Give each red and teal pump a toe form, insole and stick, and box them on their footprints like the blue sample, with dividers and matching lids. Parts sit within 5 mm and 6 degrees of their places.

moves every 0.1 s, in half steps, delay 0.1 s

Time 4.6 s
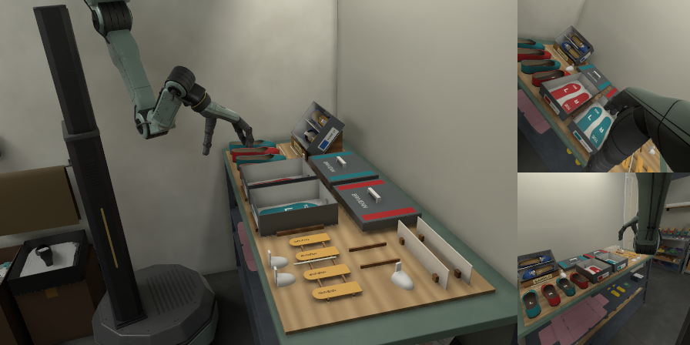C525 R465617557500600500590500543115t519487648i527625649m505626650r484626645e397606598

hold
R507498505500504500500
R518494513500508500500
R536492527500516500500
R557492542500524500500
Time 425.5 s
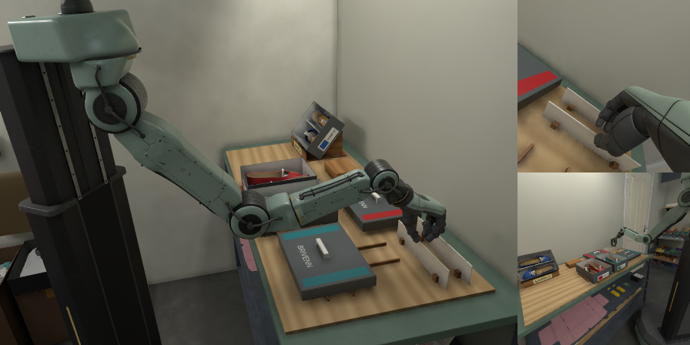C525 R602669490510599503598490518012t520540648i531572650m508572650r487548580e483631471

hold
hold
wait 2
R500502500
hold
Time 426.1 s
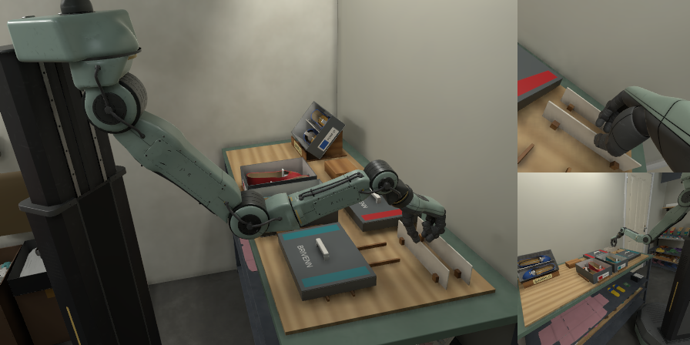C525 R602669490510599502598489519012t520540648i531572650m508572650r487548580e483631471

hold
hold
R502510500t500499500i500502500m500502500
R502522500500502498500
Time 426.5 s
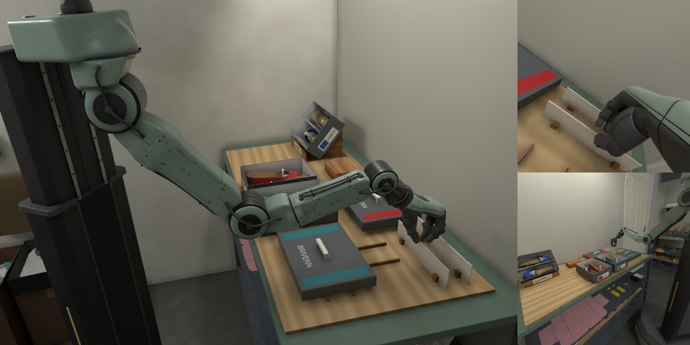C525 R602670490510599502598489519013t520540648i531572650m508572650r487548580e483631471

R500524500
R500520500
R500510500
hold
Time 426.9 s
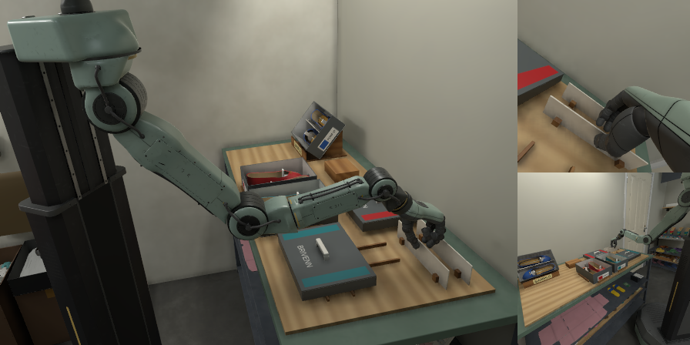C525 R602674490511599502598489518015t520540648i531573650m508574650r487548580e482632471

hold
R500500500
hold
Rt500503500i500497500m500497500
Rt500504500i500495500m500495500
Rt500504500i500495500
Rt500504500i500495500m500495500
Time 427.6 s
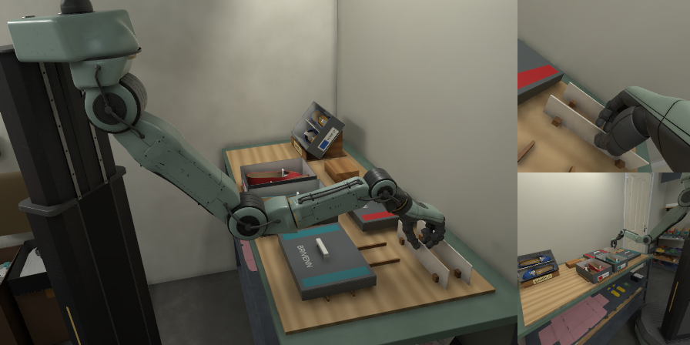C525 R602674490511599502598489518008t520542648i531570650m508570650r487548580e482632471

Rt500504500i500495500m500495500
Rt500504500i500494500m500495500
Rt500502500m500495500
Rt500504499i499498499m500499499r500500499
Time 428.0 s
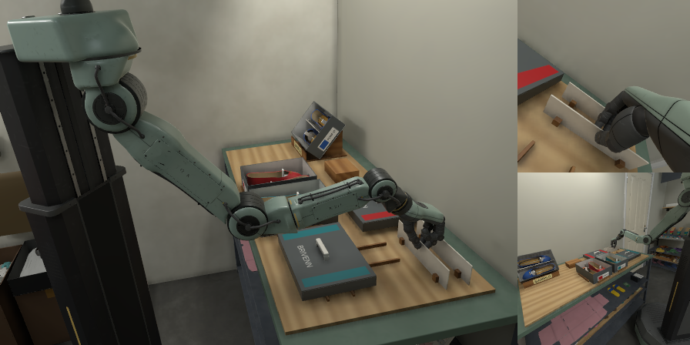C525 R602674490511599502598489518001t520545649i531565650m508565650r487548580e482632471

Rt501510497i498497498m499498498r500500497
Rt501514495i498496498m499496497r500500496
Rt501512495r500500496
Rt501512496i499493497m500493497r500500497
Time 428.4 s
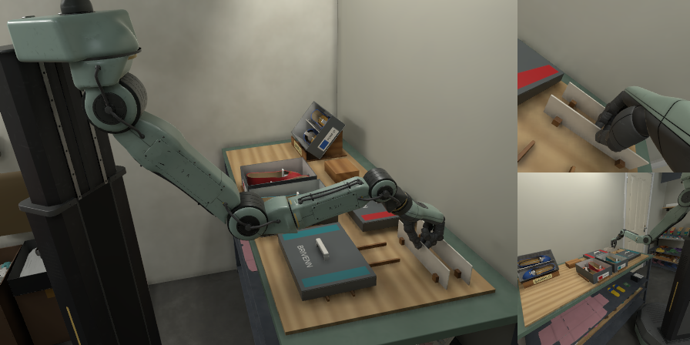C525 R602674490511599502598489518000t520547648i530565650m508565650r487548576e482632471

Rr500500497
Ri499493498r500501497
hold
R500492500m499494498r500501497
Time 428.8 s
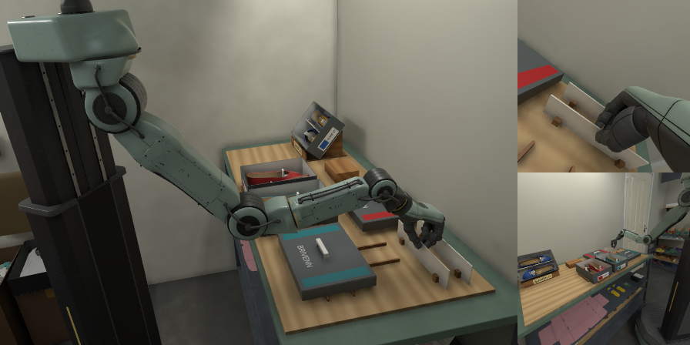C525 R602674490511599502598489518000t520547648i531564650m509564650r487549573e482632471

R500480500
R500472500i498494498r500501497
R500470500
R498468502498498500500
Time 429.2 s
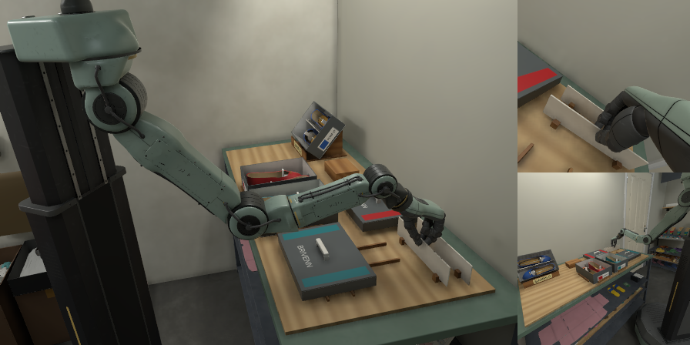C525 R602671490511599502598489518000t520546648i531564650m508564650r486550569e483632471

R493466509498496500500m499495497r500502499
R480458525500490500500
R463446546500484502500
R448442567498476502500
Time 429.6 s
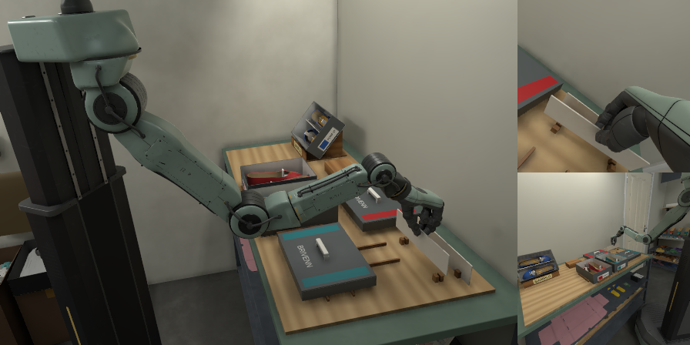C525 R600663492511599502597488521000t519546648i530564650m508564650r486552567e483632472

R438452584498470500500
R429464594498468500500
R428470596500466502500
R428472596500464502500
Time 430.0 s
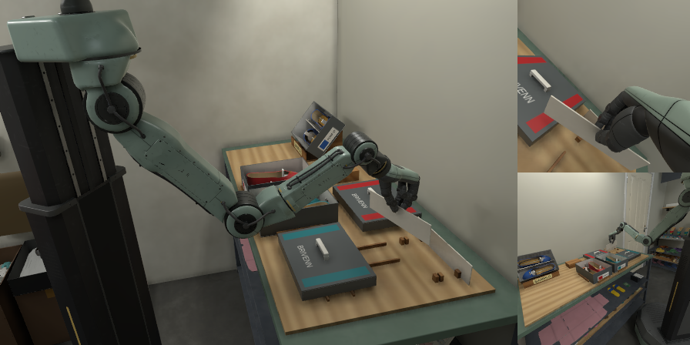C525 R587652510511599503591489541000t519547648i530564650m508564650r486552567e479634477

R426474596498464500500
R424480599498466500500
R424488599500466502500
R426494598500464502500
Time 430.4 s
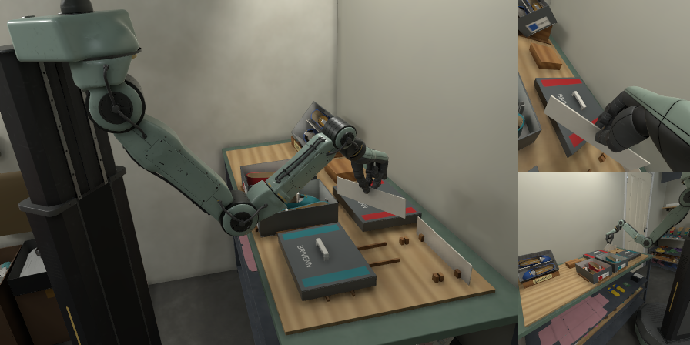C525 R569646533511599504575489565000t519547648i530564650m508564650r486552567e473637485

R426498598500464500500
R426498598500464500500
R424498599500464502500
R426498598500464500500
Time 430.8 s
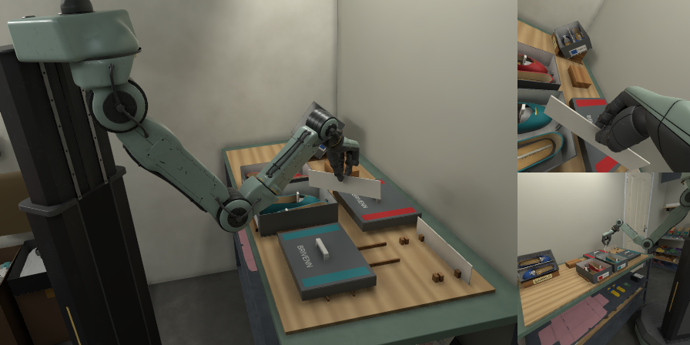C525 R553645555510599506555490583000t519547648i530564650m508564650r486552567e470637492

R426500598500464500500
R426498596500466500500
R426498596500466500500
R426498598500466500500
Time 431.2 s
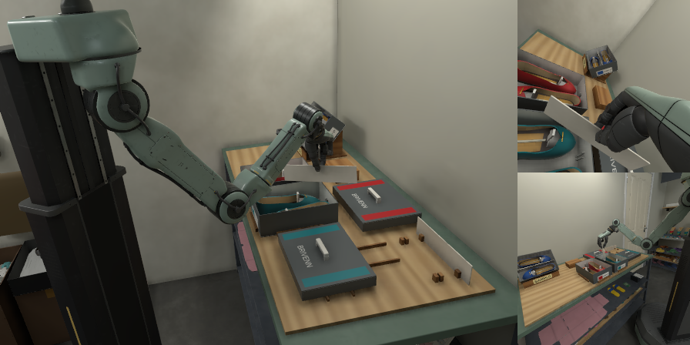C525 R537645576508599507531490595000t519547648i530564650m508564650r486552567e467635501

R426498598502466500500
R426498596502464500500
R426500596502464500500
R431500593502468498500
